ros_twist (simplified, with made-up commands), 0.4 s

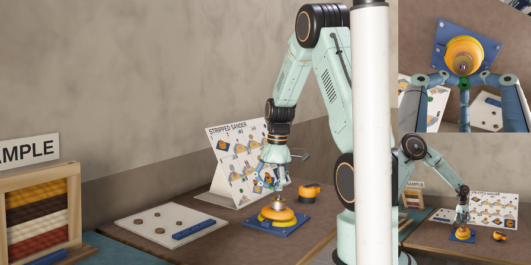R 337 -310 959, 1 0 -100, 17 99 0, 20, tips 0 -19 132, 16 9 131, -15 8 132. Base. Camera -204 850 1365, 57 -80 -18, -81 -59 3

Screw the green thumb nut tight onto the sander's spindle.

twist: {linear: {x: -0.032, y: -0.019, z: -0.021}, angular: {x: 0.00, y: 0.00, z: 0.00}}
gripper: {position: 0.006}
thumb: {thumb_x: 0.000, thumb_y: 0.000, thumb_z: 0.000}
index: {index_x: 0.000, index_y: 0.000, index_z: 0.000}
middle: {middle_x: 0.000, middle_y: 0.000, middle_z: 0.000}
cmd_vel: {linear: {x: 0.000, y: 0.000}, angular: {z: 0.000}}
